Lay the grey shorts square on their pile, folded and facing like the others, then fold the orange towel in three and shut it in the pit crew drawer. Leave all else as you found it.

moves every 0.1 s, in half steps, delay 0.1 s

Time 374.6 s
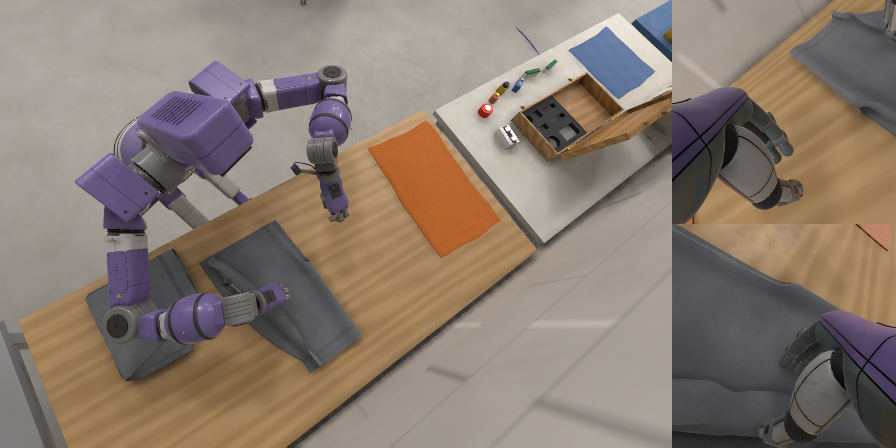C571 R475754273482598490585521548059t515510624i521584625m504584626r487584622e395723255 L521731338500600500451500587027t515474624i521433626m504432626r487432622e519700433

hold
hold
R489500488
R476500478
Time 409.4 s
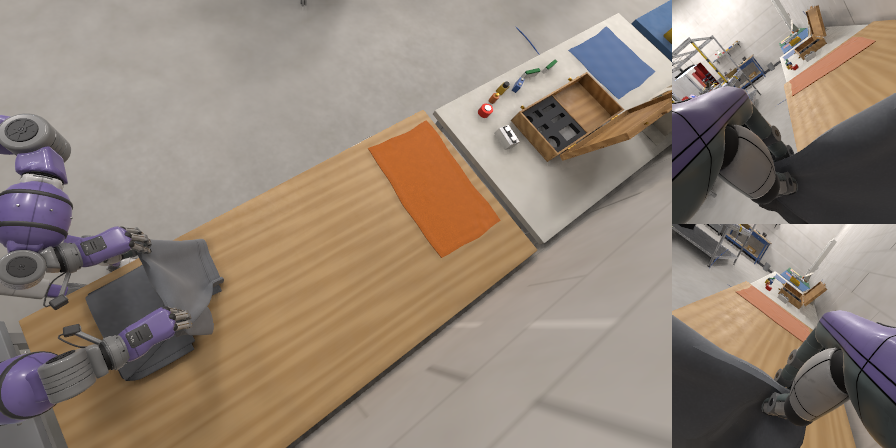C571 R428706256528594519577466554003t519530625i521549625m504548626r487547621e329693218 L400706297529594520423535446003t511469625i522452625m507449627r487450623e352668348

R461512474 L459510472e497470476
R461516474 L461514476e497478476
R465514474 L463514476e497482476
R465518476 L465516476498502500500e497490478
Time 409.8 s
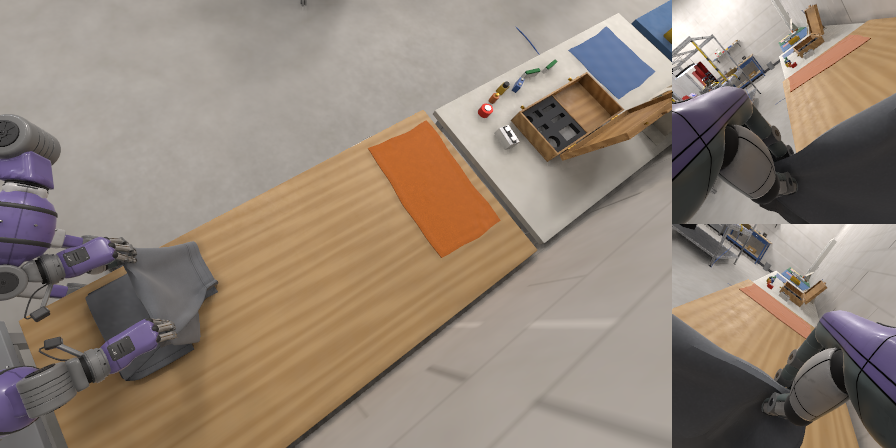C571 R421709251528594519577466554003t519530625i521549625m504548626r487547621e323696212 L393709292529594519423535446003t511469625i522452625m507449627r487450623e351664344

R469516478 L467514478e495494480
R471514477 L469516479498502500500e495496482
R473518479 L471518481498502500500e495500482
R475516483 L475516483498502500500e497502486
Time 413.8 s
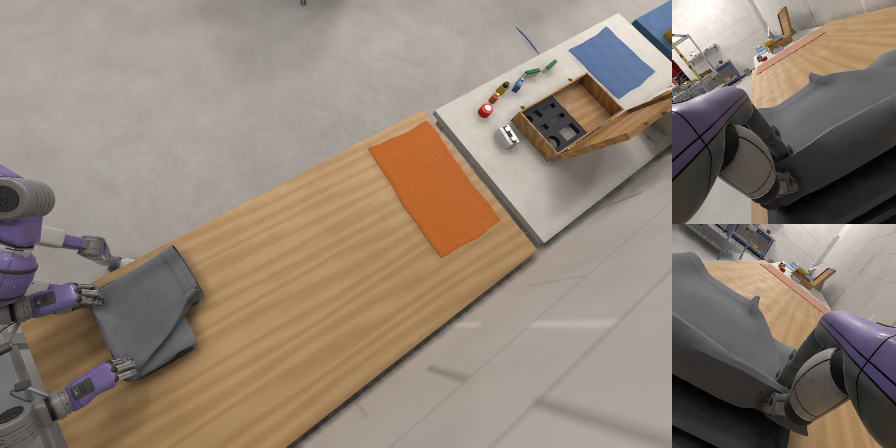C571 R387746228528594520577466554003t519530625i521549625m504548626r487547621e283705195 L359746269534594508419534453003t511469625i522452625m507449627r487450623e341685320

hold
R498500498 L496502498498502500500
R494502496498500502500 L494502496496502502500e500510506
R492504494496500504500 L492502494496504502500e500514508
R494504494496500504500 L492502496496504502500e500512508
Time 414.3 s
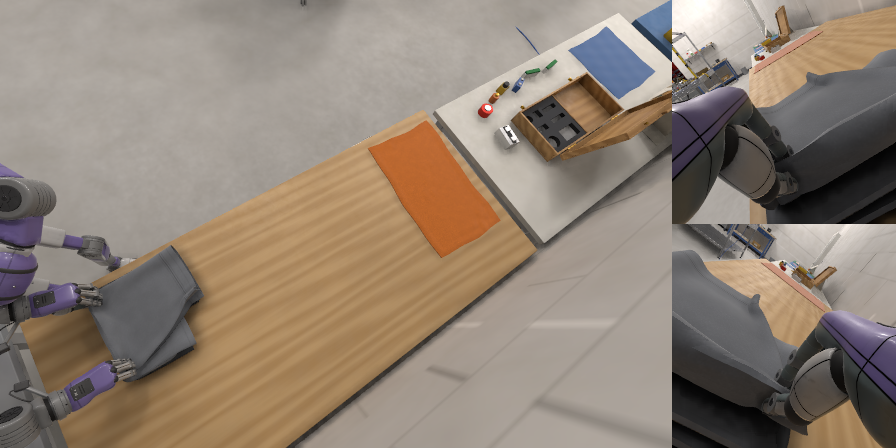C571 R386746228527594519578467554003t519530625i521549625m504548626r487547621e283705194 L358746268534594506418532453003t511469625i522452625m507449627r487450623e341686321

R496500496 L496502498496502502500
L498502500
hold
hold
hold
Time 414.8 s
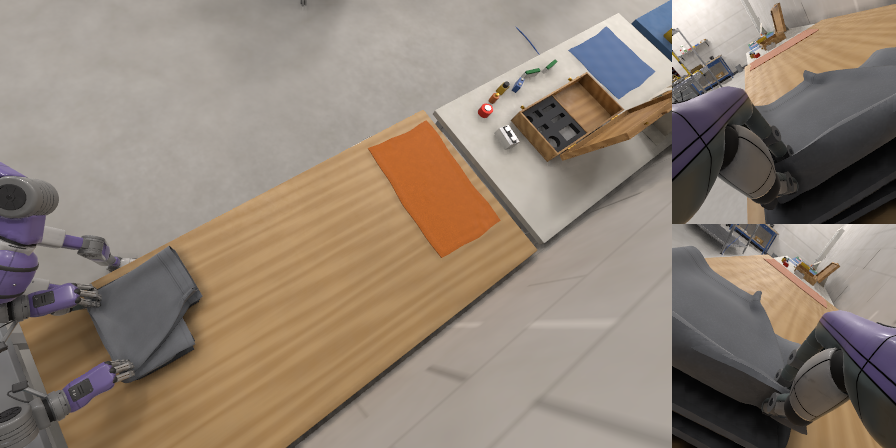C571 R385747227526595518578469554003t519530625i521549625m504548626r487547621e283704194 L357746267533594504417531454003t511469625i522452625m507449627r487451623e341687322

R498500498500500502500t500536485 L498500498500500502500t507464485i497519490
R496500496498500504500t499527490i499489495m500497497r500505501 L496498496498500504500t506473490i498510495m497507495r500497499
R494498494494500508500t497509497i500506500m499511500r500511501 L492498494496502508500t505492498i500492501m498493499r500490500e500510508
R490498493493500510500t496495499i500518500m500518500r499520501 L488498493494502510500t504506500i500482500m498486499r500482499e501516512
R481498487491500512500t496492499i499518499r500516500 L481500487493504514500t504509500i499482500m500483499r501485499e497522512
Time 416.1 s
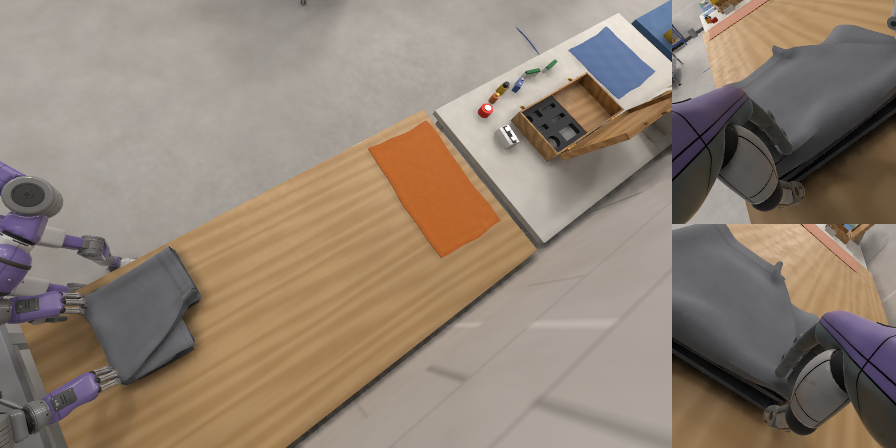C571 R373743218503600502582496557030t515524624i521570625m504569626r488570621e281692187 L345743259508599490408504460031t515476624i521431625m504430625r488430622e339695325

R498494498
hold
hold
R500492500 L502480506500504500500e510482507
R502484500500502500500 L504460510500508502500e521466513
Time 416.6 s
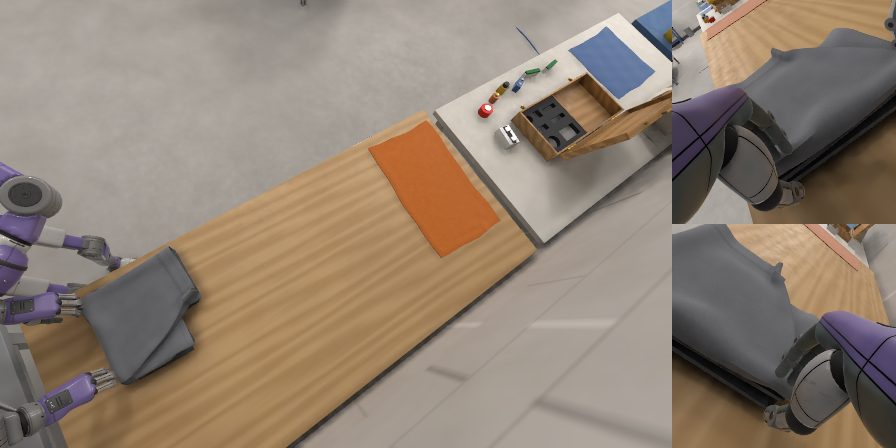C571 R373742218503600502582496557030t515524624i521570625m504569626r488570621e281691187 L344742258508599490408503460031t515476624i521431625m504430625r488430622e339695325

R504478500498502502500 L507450514498508504500e525460519
R504480500 L509452516498508504500e523464523
R506476498 L511452519498510502500e521466527
R506478498500502500500 L511460521500510502500e522462531
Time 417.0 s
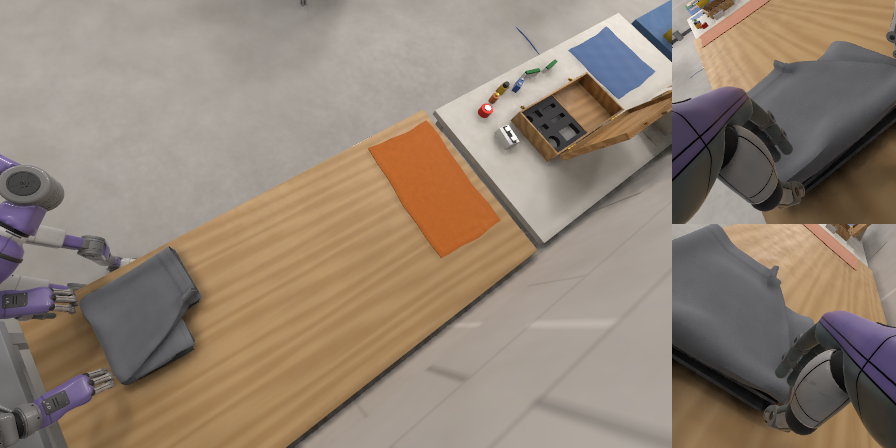C571 R373738218502600501582498557030t515524624i521570625m504569626r488570621e282689187 L346731262505599489406501467031t515476624i521431625m504431625r488430622e345685330

R506478500498504502500 L511470527502510502500e522456533
R506478500 L516476531504510502500e520462537
R508478500 L518480539504510502500e520464543
R510480500500502502500 L522478545504510502500e521452551
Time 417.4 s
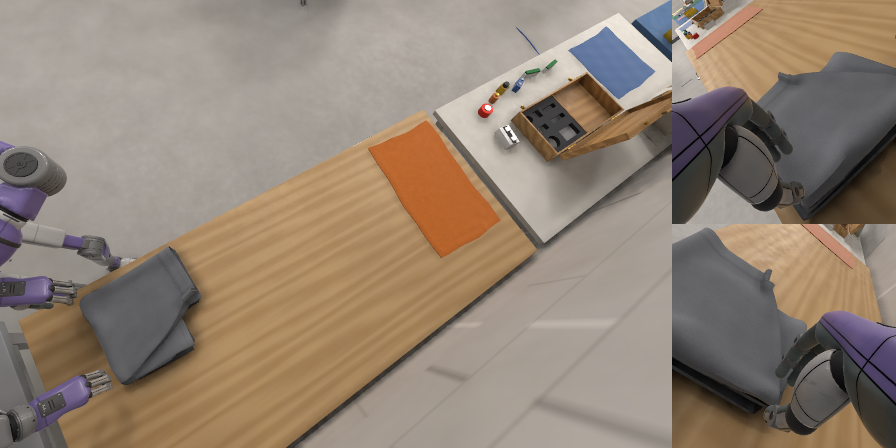C571 R374733218501600500583499555030t515524624i521570625m504569626r488570621e283689187 L348725267503599489404501474031t515476624i521431625m504431625r488430622e348679335

R512482499 L525480553504510502500e517438557
R512484499 L527480561504510500500e513426563
R512488499498502500500 L527482567504510502500e507434570
R514488497 L529482569506510502500e504458578
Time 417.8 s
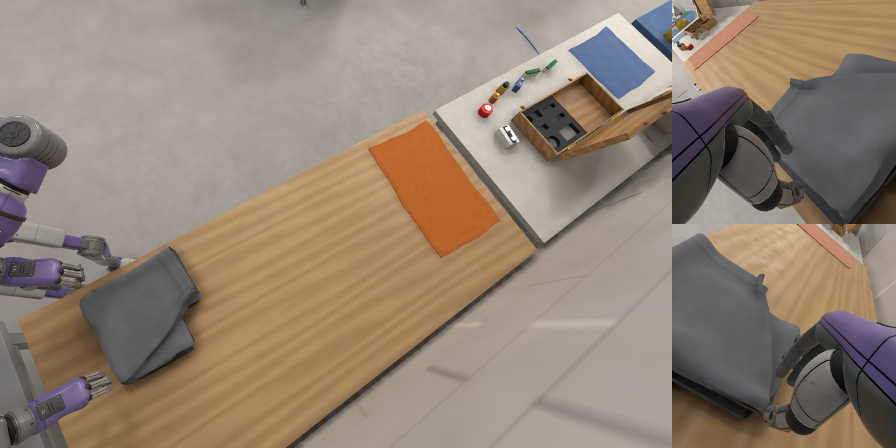C571 R377729217500600501584499554030t515524624i521570625m504569626r488570621e286689187 L353721278503600492402501481031t515476624i521431625m504431625r488430622e352666348

R516488497 L534484574506510502500e498474588
R518490499 L534488578504510502500e493482594
R520488499500502500500 L534488580504512502500e485484599
R522490499 L534490582506512500500e479486595
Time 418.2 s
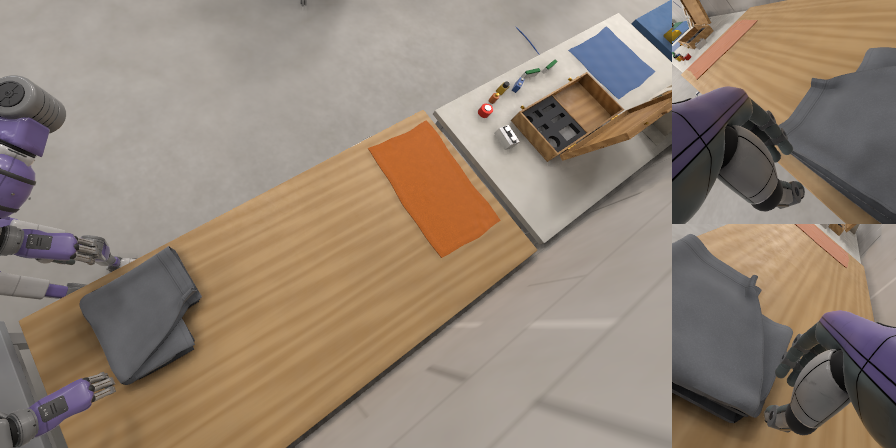C571 R380727217500600500584500554030t515524624i521570625m504569626r488570621e290690189 L360718294501600495401500489031t515476624i521431625m504431625r488430622e352659367

R524488497 L534492578506510500500e475496593
R524492497 L532496579504510502500e467508594
R526490499500502500500 L530496577504510502500e462506588
R526490501 L528500573502510500500e460500576
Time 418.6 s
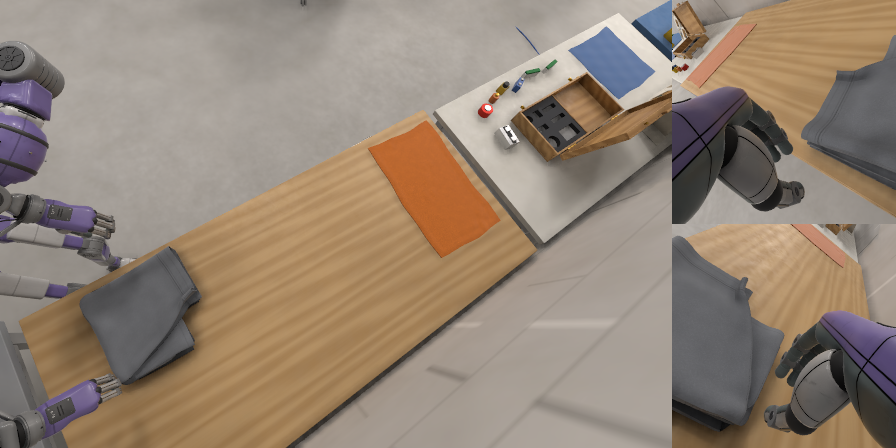C571 R385725216500600500585500553030t515524624i521570625m504569626r488570621e295692191 L367716312500600499400500497031t515476624i521431625m504431625r488430622e346658387

R528494499 L528502571502508500500
R530492497 L525498569500508500500
R530492497500502500500 L525498569500508500500
R530494497 L523500569500506500500
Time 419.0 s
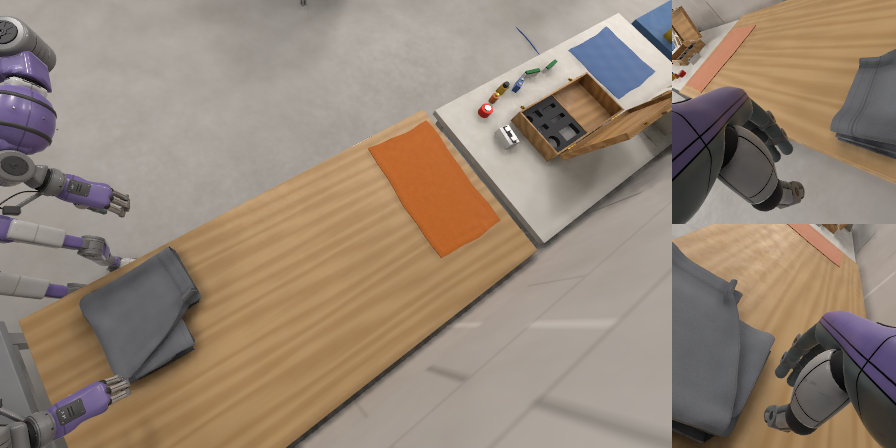C571 R391723216500600500585500552030t515524624i521570625m504569626r488570621e301693194 L373716328500600500400500504031t515476624i521431625m504431625r488430622e336659404

R530496499 L521500567500506500500
R530496499500502498500 L521500563500506500500e452500546
R530496499 L521500561500506500500e454498540
R530496499 L519500559500506500500e458502532
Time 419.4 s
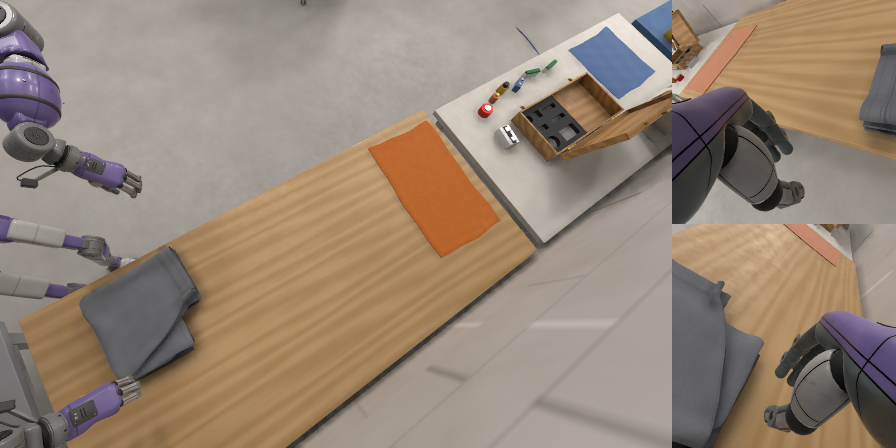C571 R398722216500600501586500551030t515524624i521570625m504569626r488570621e309693198 L378716344500600500400500510031t515476624i521431625m504431625r488430622e323660417

R530496497 L519500557500506500500e459504530
R528500499 L517502553500506500500e463504526
R528500499500502500500 L516500549
R528496497 L514498547500504498500
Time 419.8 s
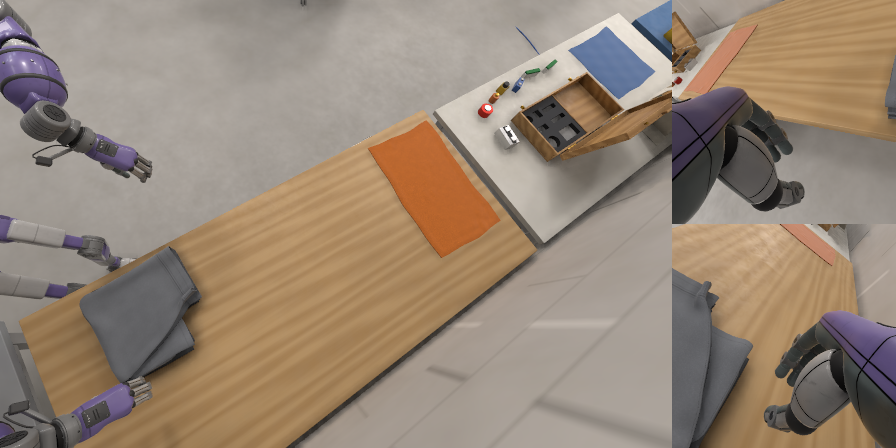C571 R404721215500600501586500551030t515524624i521570625m504569626r488570621e314692201 L381716354499600500401499514031t515476624i521431625m504431625r488430622e317660422

R524500499 L512500545500504500500
R520500499 L512500539500504500500
R514500499 L509500524
hold
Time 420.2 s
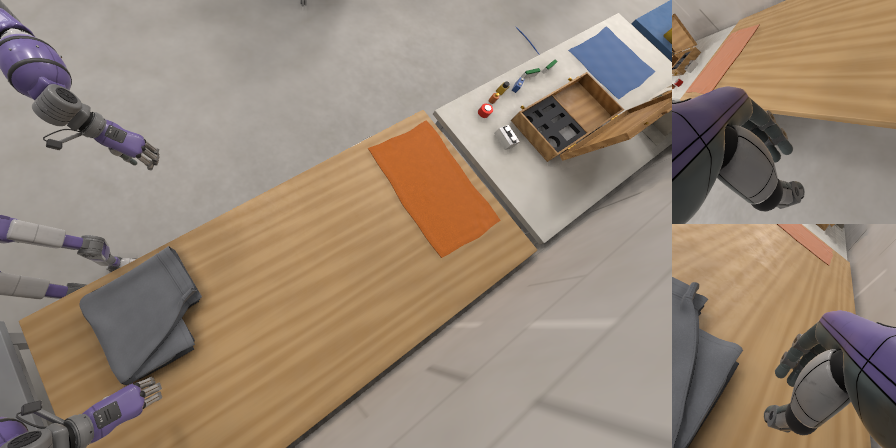C571 R409721215500600501586500550030t515524624i521570625m504569626r488570621e319690205 L384716364500600500401500517031t515476624i521431625m504431625r488430622e310661425

R500500500
hold
hold
hold
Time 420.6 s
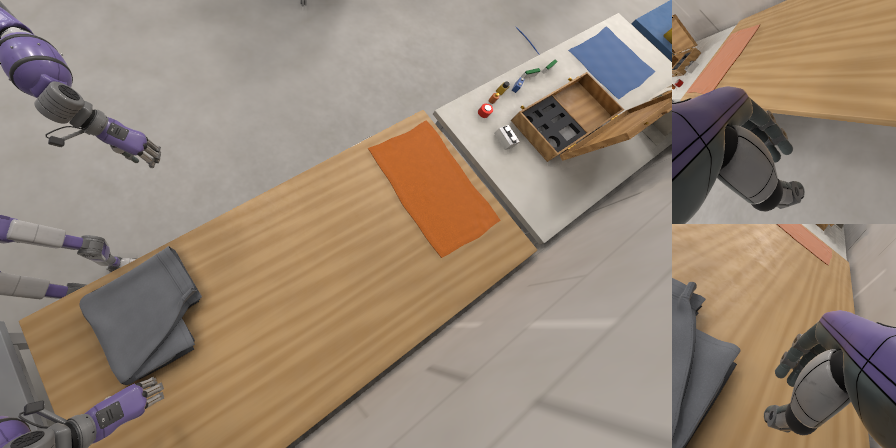C571 R410721215500600501587500550030t515524624i521570625m504569626r488570621e319690205 L385716365500600500401500517031t515476624i521431625m504431625r488430622e310661426

B501502499
B502503499
B502504498
B503505498
B503507497
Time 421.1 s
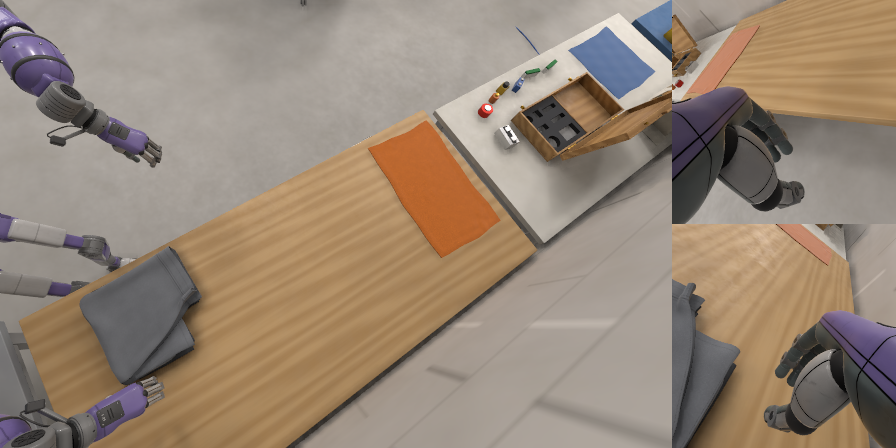C571 R410721216500600501587500550030t515524624i521570625m504569626r488570621e320690206 L386716366500600500402500518031t515476624i521431625m504431625r488430622e311661426

B504508497
B504509496
B505510495
B506511495
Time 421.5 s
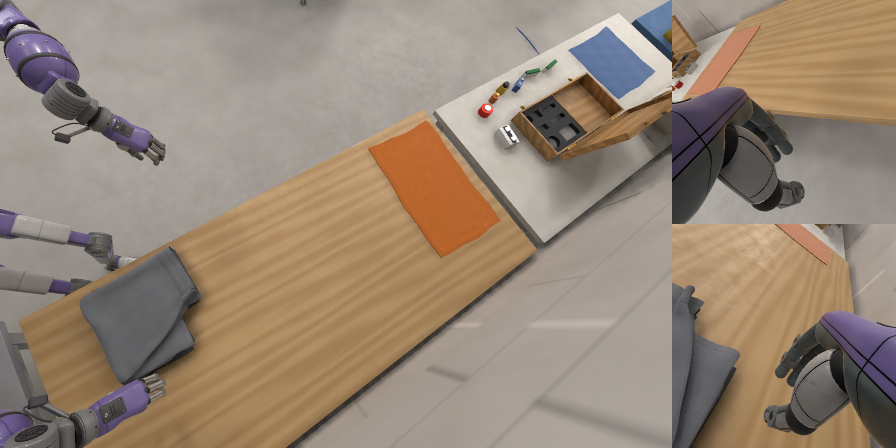C571 R411721218500600501587500549030t515524624i521570625m504569626r488570621e321690209 L388716368500600500402500519031t515476624i521431625m504431625r488430622e315661430

B507512495
B507513494
B507514493
B508515493
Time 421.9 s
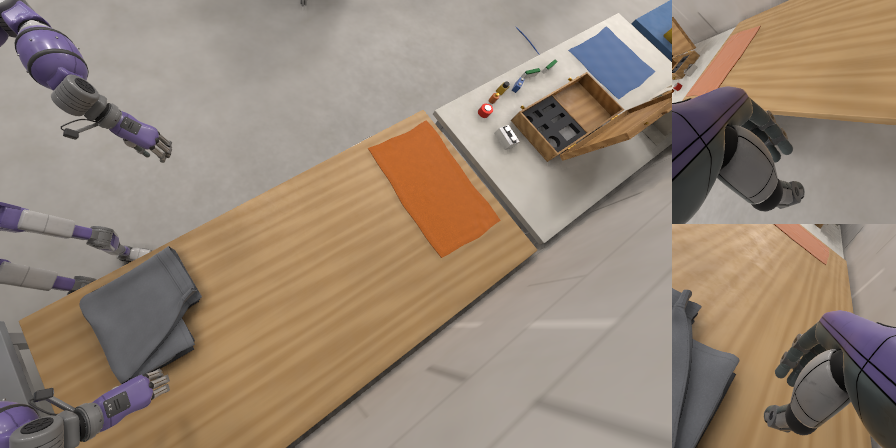C571 R413721220500600501588500548030t515524624i521570625m504569626r488570621e322690213 L392716370500600500402500520031t515476624i521431625m504431625r488430622e319661433

B509517493
B509518493
B510519492
B510520491
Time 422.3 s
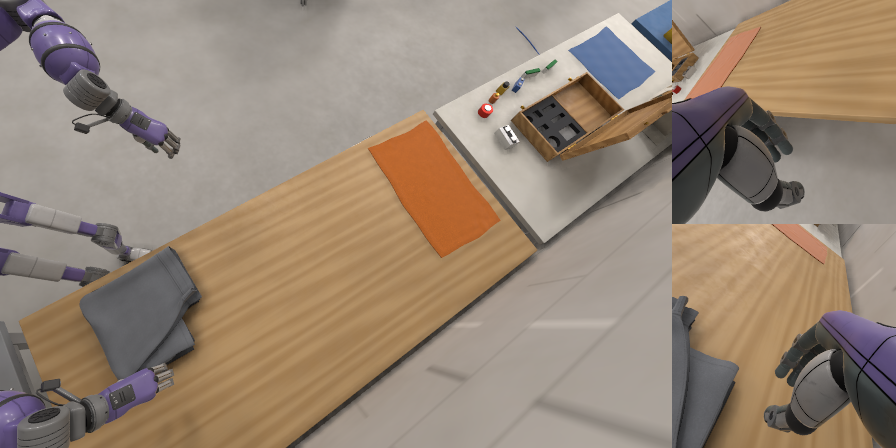C571 R415721223500600501589500546030t515524624i521570625m504569626r488570621e324690218 L397716374500600500402500522031t515476624i521431625m504431625r488430622e326661439

B511521490
B512522490
B512523490
B512524490
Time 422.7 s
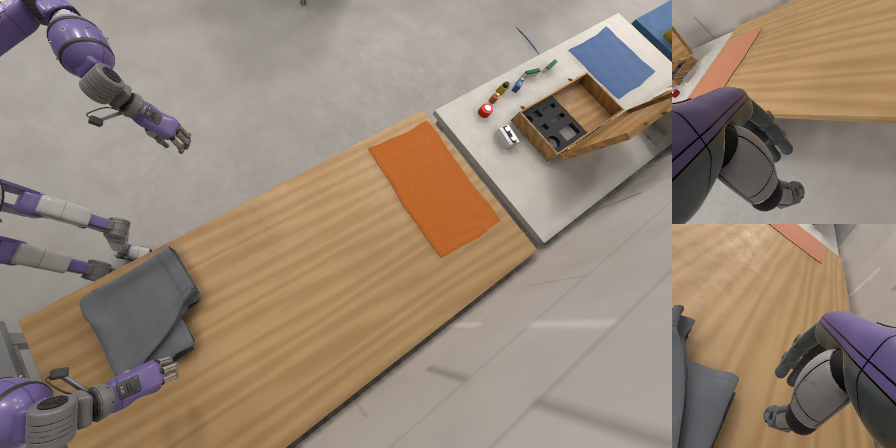C571 R418721228500600501590500543030t515524624i521570625m504569626r488570621e327690227 L405716380500600500403500525031t515476624i521431625m504431625r488430622e337661448

B513525489
B514526488
B514526488
B514528488
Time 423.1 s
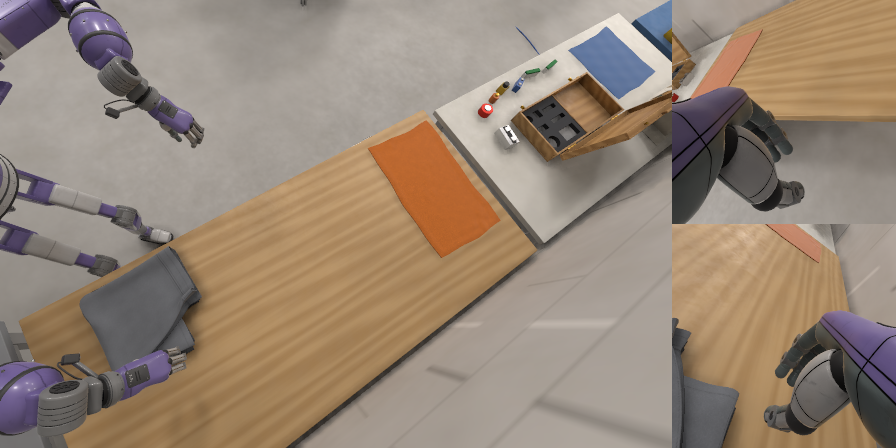C571 R421721234500600501592500540030t515524624i521570625m504569626r488570621e331690236 L414716386500600500404500529031t515476624i521431625m504431625r488430622e348661456

B514528488
B515529487
B516530486
B517531486
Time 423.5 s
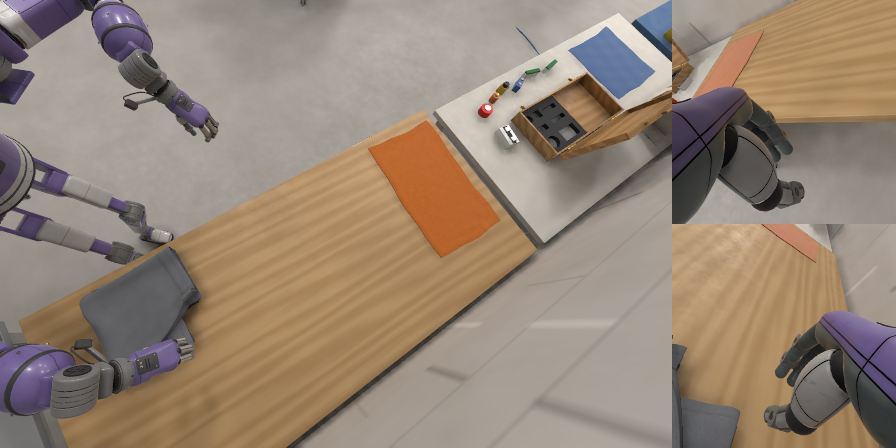C571 R425721239500600501593500537030t515524624i521570625m504569626r488570621e334690243 L422716391500600500405500532031t515476624i521431625m504431625r488430622e358661462

B517532486
B517533486
B517533485
B518534485
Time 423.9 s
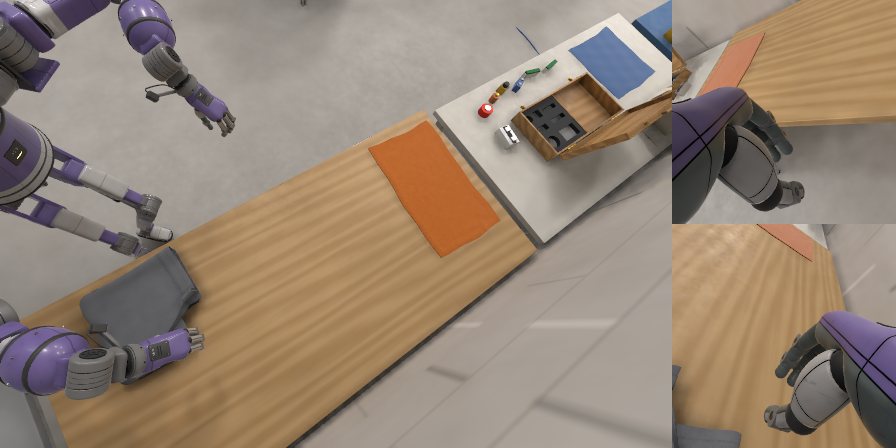C571 R430721245500600501595500533030t515524624i521570625m504569626r488570621e339690253 L434716397500600500407500536031t515476624i521431625m504431625r488430622e372661471

B518534485
B519535484
B519536484
B519536484
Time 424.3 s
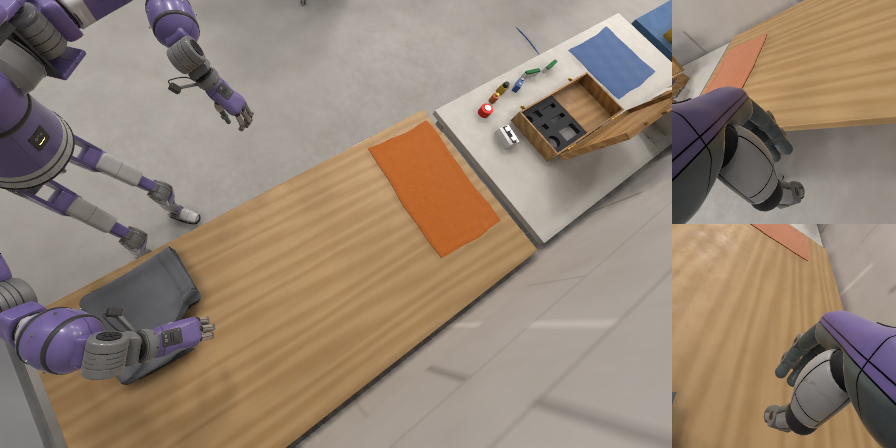C571 R435721252500600501596500528030t515524624i521570625m504569626r488570621e345690264 L447716403500600500408500540031t515476624i521431625m504431625r488430622e389661480

B519537484
B520538483
B520538483
B521538483
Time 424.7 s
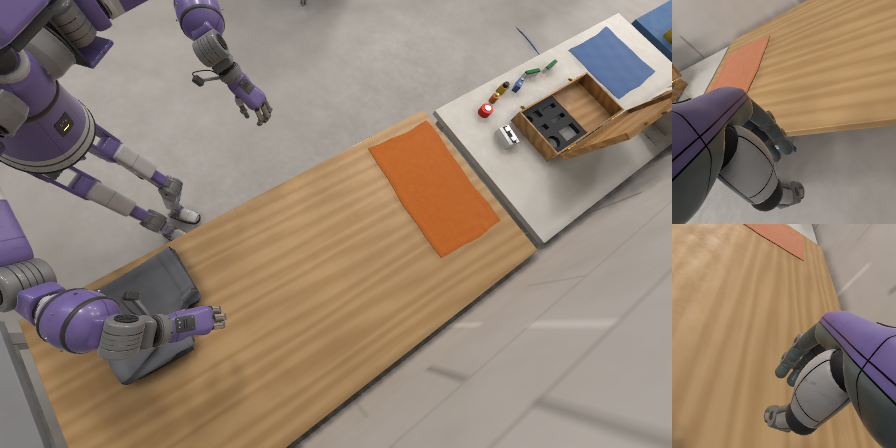C571 R442721259500600501597500523030t515524624i521570625m504569626r488570621e352690275 L460716409500600500411500545031t515476624i521431625m504431625r488430622e406661489

B521538483
B520539483
B521540482
B521540482
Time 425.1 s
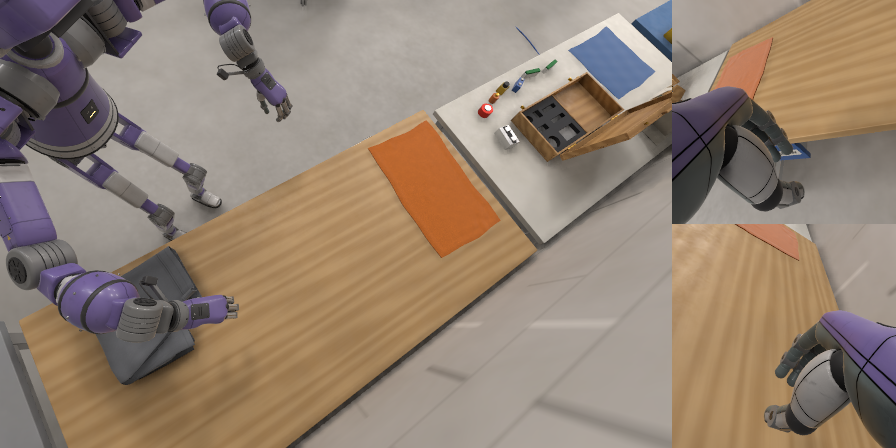C571 R449721266500600501598500517030t515524624i521570625m504569626r488570621e362690289 L477716415500600500413500550031t515476624i521431625m504431625r488430622e430661499

B521540483
B521540483
B522540482
B522540482
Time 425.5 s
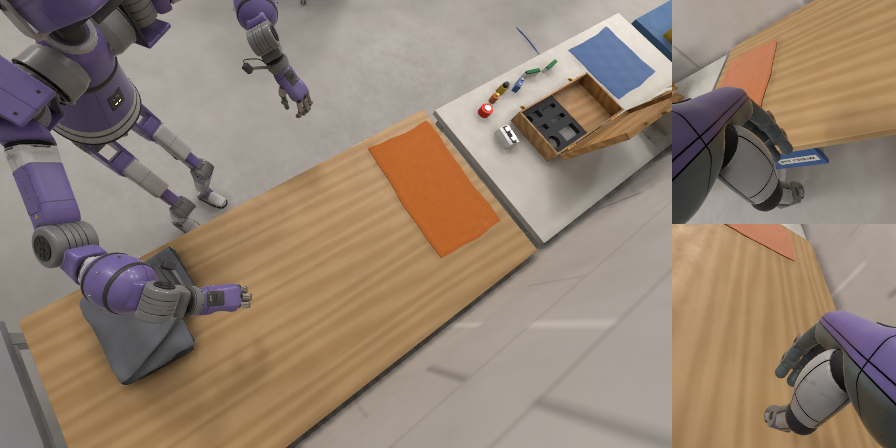C571 R456721272500600501599500513030t515524624i521570625m504569626r488570621e369690298 L491716420500600500416500554031t515476624i521431625m504431625r488430622e446661505

B522541482
B522541481
B522541481
B522541482
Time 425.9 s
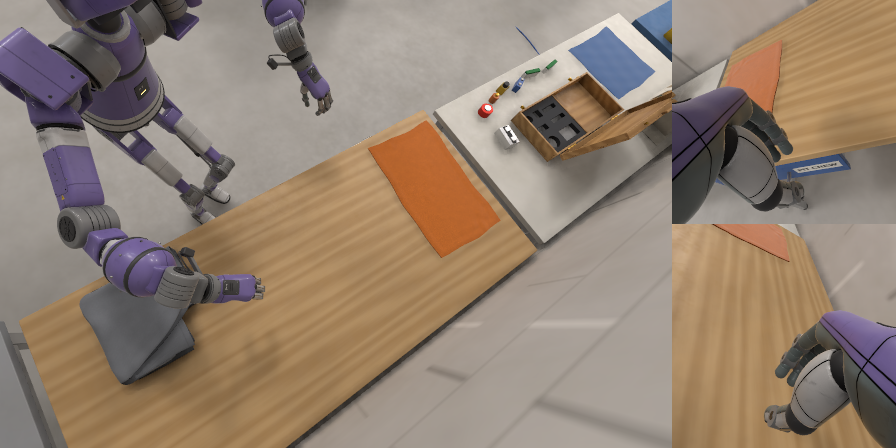C571 R465721279500600500600500506030t515524624i521570625m504569626r488570621e381690312 L509716425500600500419500559031t515476624i521431625m504431625r488430622e472661513

B522542482
B522542482
B521541482
B522541481
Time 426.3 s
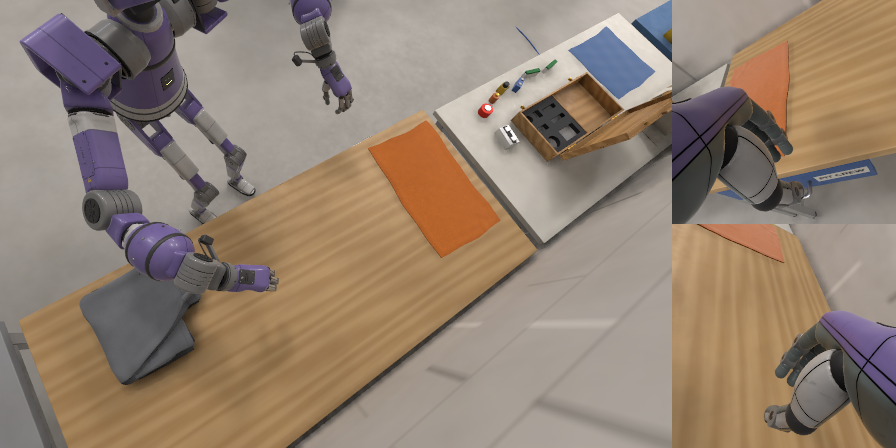C571 R474721285500600500600500501030t515524624i521570625m504569626r488570621e392690322 L526716428500600500423500563031t515476624i521431625m504431625r488430622e494661518

B522541481
B522542481
B522541482
B522540482
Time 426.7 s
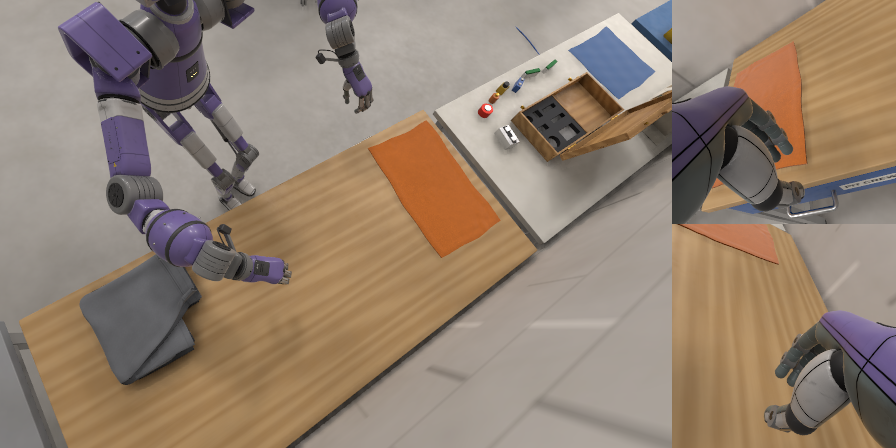C571 R482721289500600500600500496030t515524624i521570625m504569626r488570621e400690330 L541716430500600500426500567031t515476624i521431625m504431625r488430622e510661521

B522541482
B521540483
B520539483
B521540482
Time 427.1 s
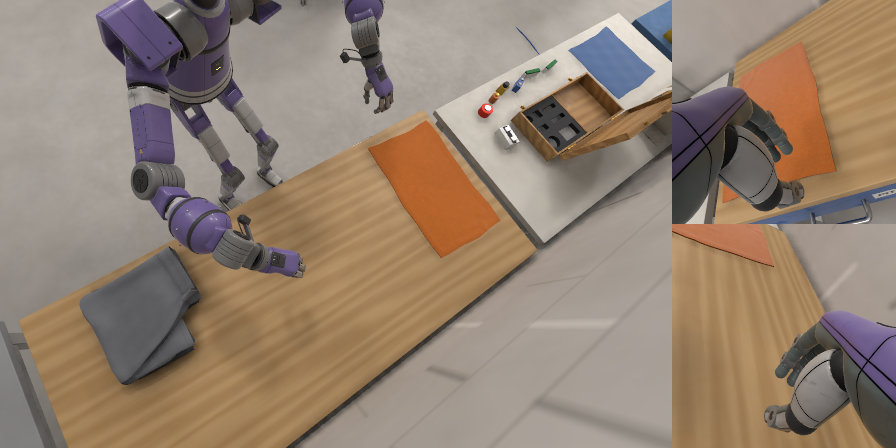C571 R492721295500600500600500490030t515524624i521570625m504569626r488570621e414690341 L559716431500600500430500571031t515476624i521431625m504431625r488430622e537661525

B521539482
B521539483
B520538483
B520538483
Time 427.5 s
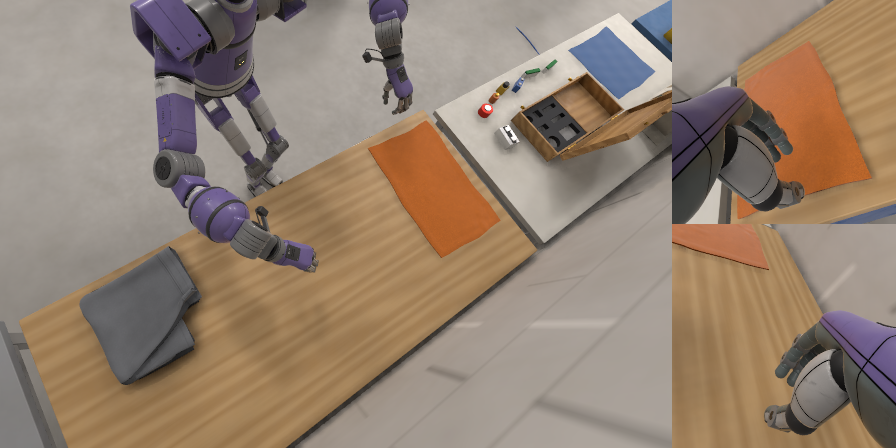C571 R500721299500600500599500485030t515524624i521570625m504569626r488570621e423690347 L574716432500600500434500575031t515476624i521431625m504431625r488430622e553661526

B519537484
B519537484
B519536484
B519536484
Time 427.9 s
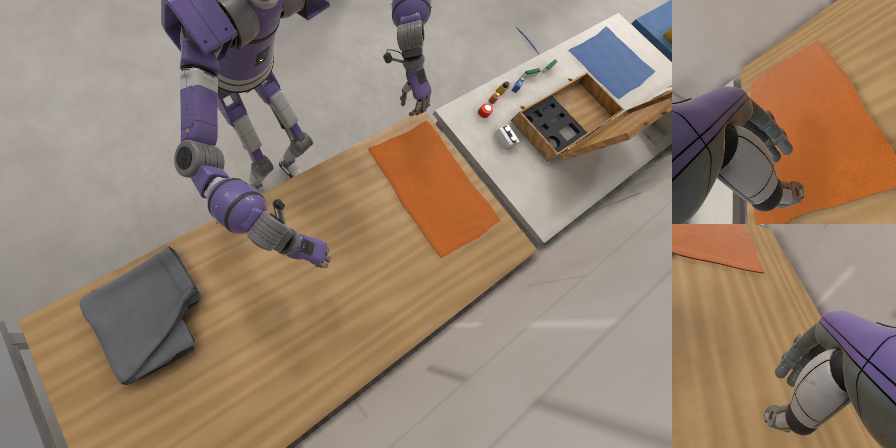C571 R509721303501600500598500480030t515524624i521570625m504569626r488570621e437690356 L590716432500600500438500578031t515476624i521431625m504431625r488430622e577661526

B519535484
B519534484
B518533485
B517534486
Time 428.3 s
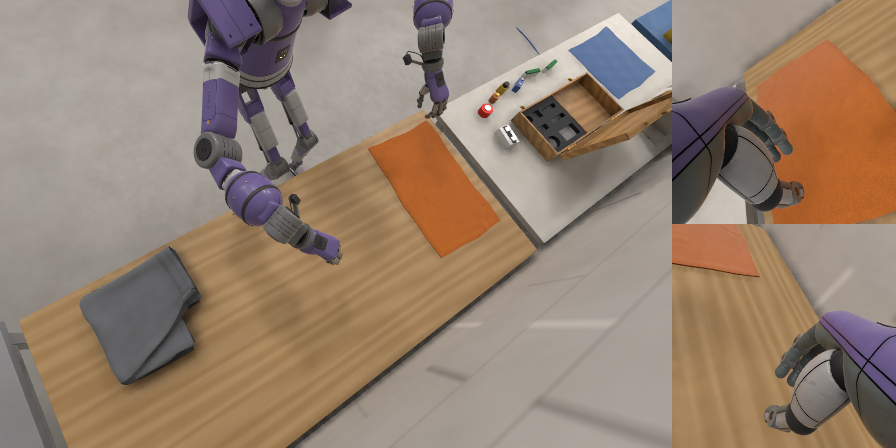C571 R517721305500600500597500476030t515524624i521570625m504569626r488570621e445690361 L603716430500600500441500581031t515476624i521431625m504431625r488430622e591661526

B517533486
B517531486
B517531486
B516530487
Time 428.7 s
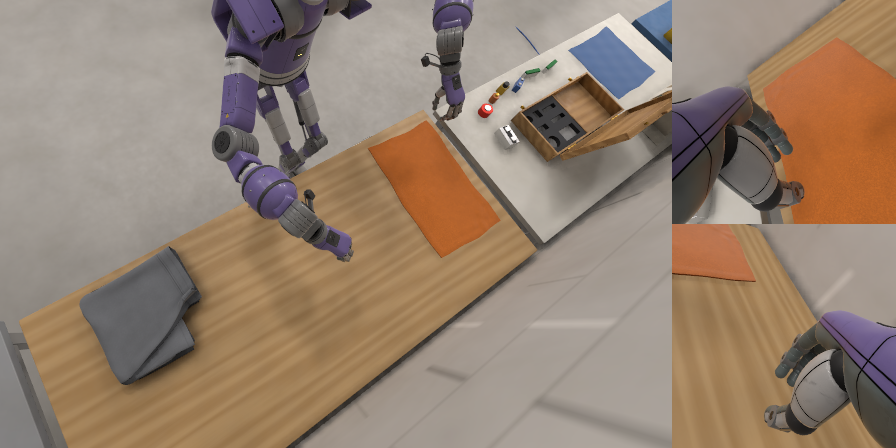C571 R526721308501600500596500471030t515524624i521570625m504569626r488570621e458690368 L618716429500600500445500584031t515476624i521431625m504431625r488430622e613661524

B515529487
B515529487
B514528488
B514526488
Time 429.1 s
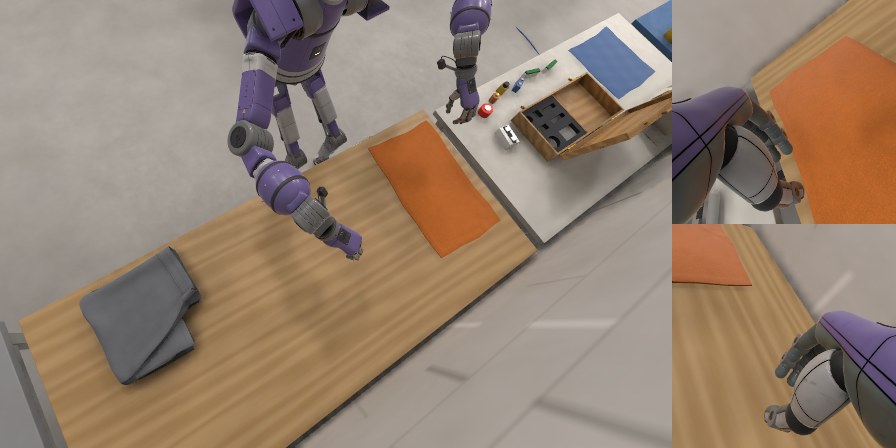C571 R533721310501600500595500467030t515524624i521570625m504569626r488570621e467690372 L630716427500600500449500586031t515476624i521431625m504431625r488430622e628661523

B513525489
B513525489
B512524489
B512523490
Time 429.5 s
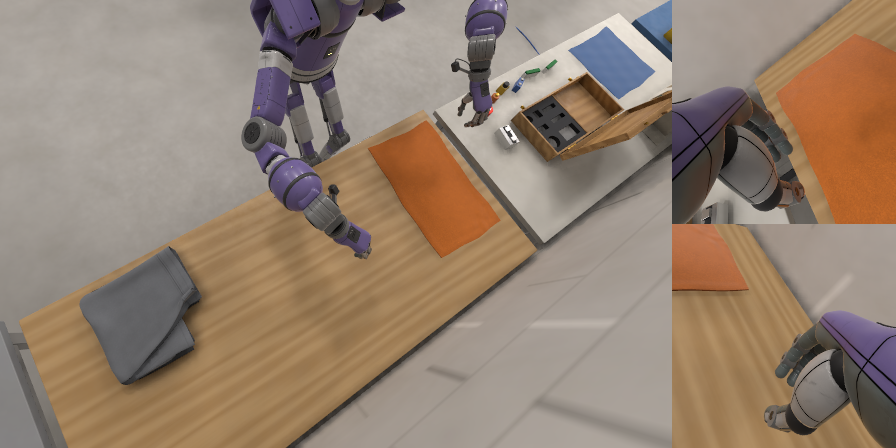C571 R539721311501600500593500464030t515524624i521570625m504569626r488570621e475690376 L639716425500600500451500587031t515476624i521431625m504431625r488430622e641661521

B511521491
B511520491
B510520491
B510519491
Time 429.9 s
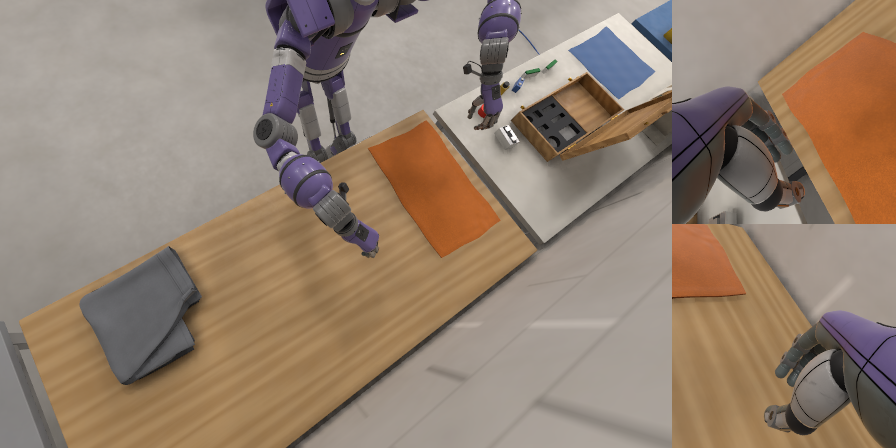C571 R543721312501600500592500462030t515524624i521570625m504569626r488570621e480690378 L647716423500600500454500589031t515476624i521431625m504431625r488430622e650661519

B509518492
B509517493
B508515494
B507514494
